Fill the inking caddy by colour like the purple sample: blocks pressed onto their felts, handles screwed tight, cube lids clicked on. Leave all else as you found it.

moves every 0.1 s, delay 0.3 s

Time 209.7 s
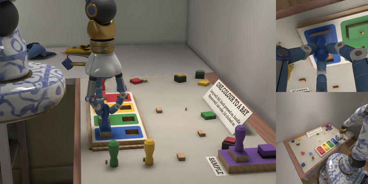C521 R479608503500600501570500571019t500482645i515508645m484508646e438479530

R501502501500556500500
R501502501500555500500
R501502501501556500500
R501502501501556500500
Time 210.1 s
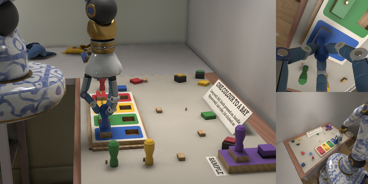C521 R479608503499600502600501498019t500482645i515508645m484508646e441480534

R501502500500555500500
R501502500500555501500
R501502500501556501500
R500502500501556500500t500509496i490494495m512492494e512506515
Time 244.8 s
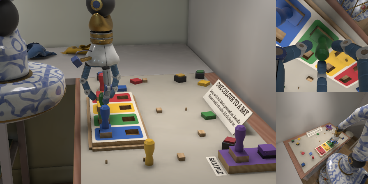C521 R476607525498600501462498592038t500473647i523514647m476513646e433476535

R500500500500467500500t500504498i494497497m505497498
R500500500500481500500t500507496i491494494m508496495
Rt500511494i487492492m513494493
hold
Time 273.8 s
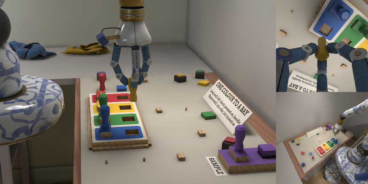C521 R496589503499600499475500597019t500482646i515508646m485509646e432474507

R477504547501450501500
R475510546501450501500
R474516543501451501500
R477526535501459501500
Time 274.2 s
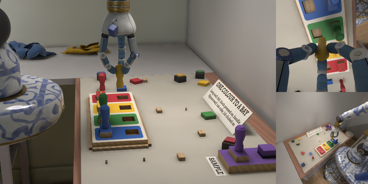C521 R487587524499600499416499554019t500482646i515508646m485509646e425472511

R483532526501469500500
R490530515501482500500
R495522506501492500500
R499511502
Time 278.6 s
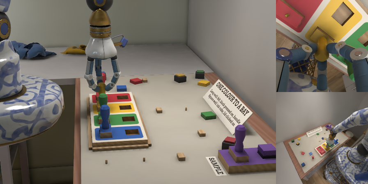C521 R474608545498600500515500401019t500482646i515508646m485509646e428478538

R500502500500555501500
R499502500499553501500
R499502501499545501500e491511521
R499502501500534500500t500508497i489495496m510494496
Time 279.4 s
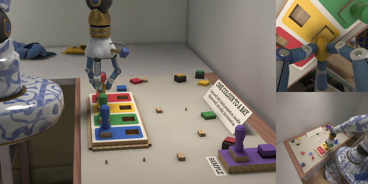C521 R474608545499600500404499472019t500482646i515509646m485509646e421483552

R500500500500488500500t500498499i501501499m498501499
R500500500500476500500t500494500i505503500m495503500
R501500500500461500500t500493501i506504501m494503501
R500500500501451500500
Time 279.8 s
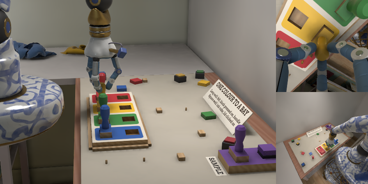C521 R474607545499600500403499476023t500480646i517509646m483510646e421484552

R500499500501447500500
R500499500501445499500t500499500
R500500501500445499500
R500500501500445499500
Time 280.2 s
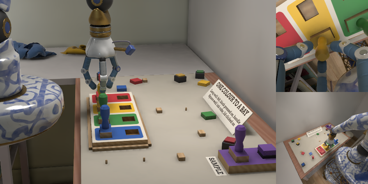C521 R474607545498600500428498431035t500474647i522513646m478513646e424481547

R500500500500445500500
R500500500501445500500
R500500500501445500500
R500499500500446500500
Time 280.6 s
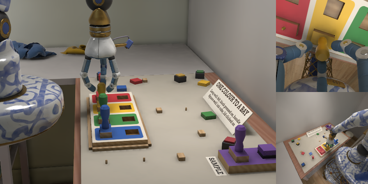C521 R474607545499600499500499400037t500473647i523513647m477513647e427478540

R499499500500446500500
R499500500500446500500
R500500499501445500500
R500500500501446500500
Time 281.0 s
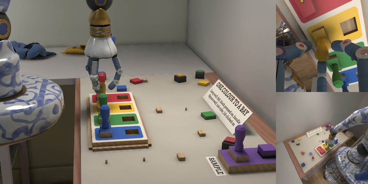C521 R474607545498600499573501432037t500473647i523513647m477513647e429477534

R500500500500445499500
R500500500500445499500
R500500499500445500500
R500500499500446500500
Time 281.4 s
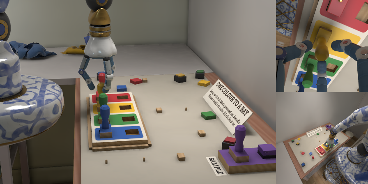C521 R474607546498600500600502505037t500473647i523513647m477513647e431477530

R500499500500445500500
R500499500500445500500
R500500500500446500500
R500500499500445500500
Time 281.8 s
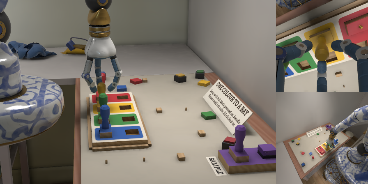C521 R474607545498600500566501576037t500473647i523514647m477513647e433476527

R500500499500446500500
R500500499500446500500
R500500500500445500500
R501500500500445500500
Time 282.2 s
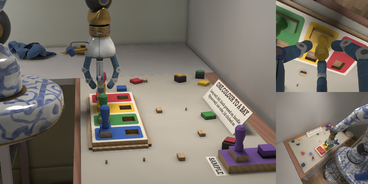C521 R474607546498600500490500600037t500473647i523514647m477513647e435476524

R501500500500446500500e502500497
R500500500500445500500t500503500i498498500m502499500
R500499500500444500500t500509500i493496500m507496500
R500499499500447500500t500512500i490494500m510494500
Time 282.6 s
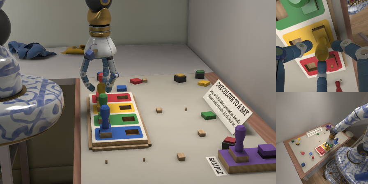C521 R474607546498600500422498563037t500473647i523514647m477513647e436476521

R500500500500456500500t500503499i495497499m505497499
R500500500500466500500t500501500i498499500m502499500
R500500500500482500500t500504499i496497498m505498498
R500500500500494500500t500510497i491494496m510496496
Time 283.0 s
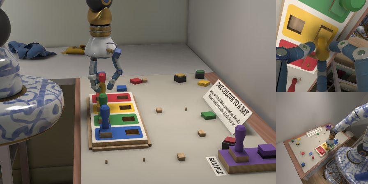C521 R474607546498600500401498487025t500480647i518510647m482510647e437476519

Rt500513494i486491492m514493492
hold
Rt500511495m513492493
R500502500i487490493
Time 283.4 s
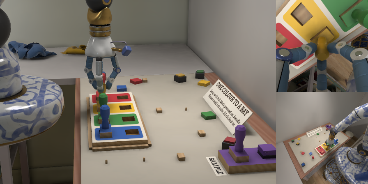C521 R474607546498600500410498457020t500482647i516510647m484509647e438476518

R500504501500502500500e507502498
R500504500500512500500e506502497
R500504500500525500500e503501501
R500503500500539500500
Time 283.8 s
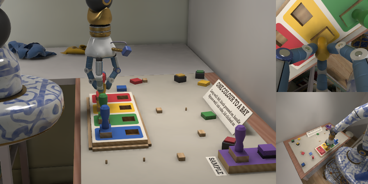C521 R474607546498600500410498457019t500483646i515510646m485509646e438477518

R501503499500550500500
R501503499500555500500
R500503500500555500500
R500503499500556500500
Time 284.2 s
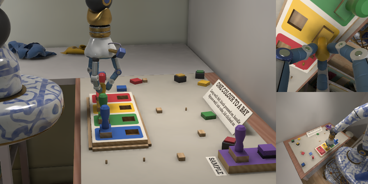C521 R474608546498600500401498489019t500483646i516509646m485509646e439477518

R500503499500556500500m511492494
R500503499500556500500
R500503499500556500500
R500503500500555500500
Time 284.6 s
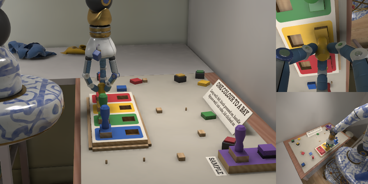C521 R474608545498600500423499563019t500483646i516509646m485509646e437476521

R500503500500556500500e497501511
R500503500500556500500
R499503500500556500500
R499503500500556500500
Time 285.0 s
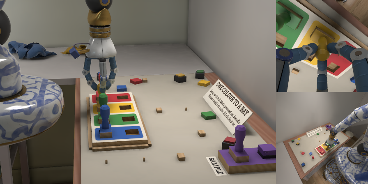C521 R474608545498600500492500600019t500483646i516509646m485509646e436476523

R500503500500555500500
R500503500500556500500
R499503500500556500500
R499503500500556500500e496502513
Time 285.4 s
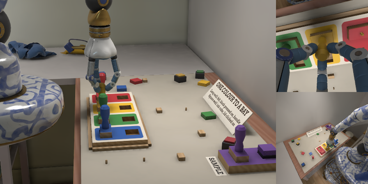C521 R474608545498600500567501574019t500483646i516509646m485509646e434476527

R500503501500556500500
R500503501500556501500
R500503501500555501500
R500503501500556500500
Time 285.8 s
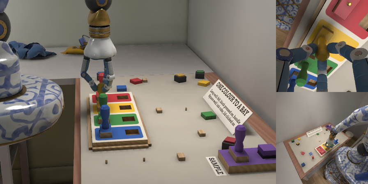C521 R474608545498600500600502503019t500483646i516509646m485509646e432477530

R500503501499555500500
R500503501499555501500i488490493m511491494
R500503501500556501500
R500503501500556500500e493505517
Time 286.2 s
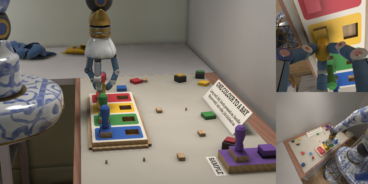C521 R474608545498600500571501430019t500483646i515509646m485509646e430477534

R500503500499556500500
R500503501499556501500
R500503501500556501500
R500503500500555501500e492509522
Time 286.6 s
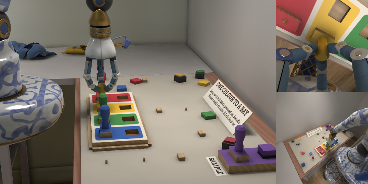C521 R474608545498600500499500400019t500483646i516509646m485509646e428478539

R500503500499553501500
R500503501499545500500
R500503500499535500500t500508496i491492495m508494496
R500500500500520501500t500503499i497497499m503498499
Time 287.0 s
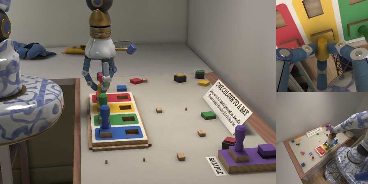C521 R474608545498600500427499432019t500483646i516509646m485509646e425481547

R500498500t500499500i500501500m499500500
Rt500499500i501501500m499501500
R499500499500498500500t500499500i501501500m498501500
R500500500500488500500t500498500i502501500m498501500
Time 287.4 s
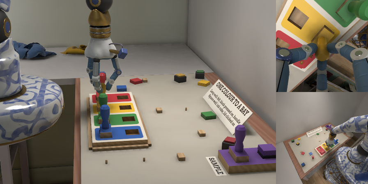C521 R474608545498600500403498476020t500482646i516509646m485509646e422484553

R500500500500475499500t500494500i505502500m495503500
R501500500500461499500t500492500i506503500m494503500
R500500500501451500500t500494500m495503500
R500499500501447500500
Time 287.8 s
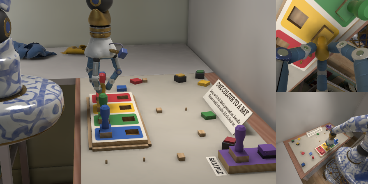C521 R474608545498600500405498470024t500480647i518510647m483510646e422483552

R500499500501445499500
R500500500500445499500
R500500500500445499500
R500500500500446500500
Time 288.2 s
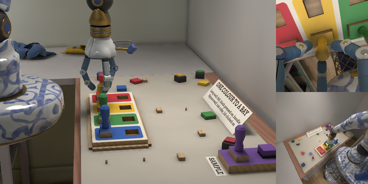C521 R474608545498600500443499418037t500473647i523513647m477513646e425480545

R500500500501446500500
R500500500501446500500
R500499500500446500500
R500499500500446499500
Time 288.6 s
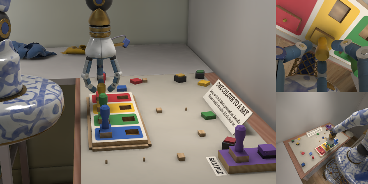C521 R474608545498600499521500402038t500473647i524513647m477513646e428478538

R500500500500445499500
R499500500500446500500
R499500500500446500500
R500500500500446500500
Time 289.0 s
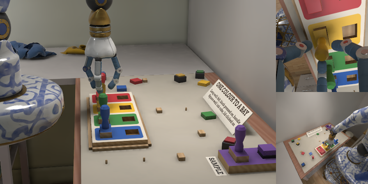C521 R474607545498600499585501447038t500473647i524513647m477513646e430477533

R500500499500445500500
R500500499500445500500
R500500500500445500500
R500500500500445500500
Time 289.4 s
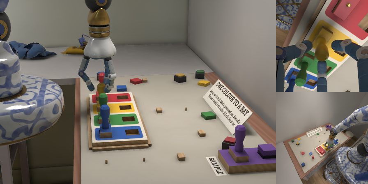C521 R474608545499600499597501524038t500473647i524513647m477513646e432476529

R500499500500445500500
R500499499500446500500e502500496
R500500500500445500500
R500500500500446500500
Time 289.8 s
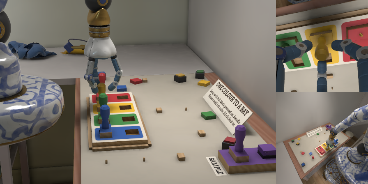C521 R474608545499600500549501587038t500473647i524513647m477513646e434476526

R501500499500446500500
R500500499500445500500
R500500500500445500500
R500500500500446500500
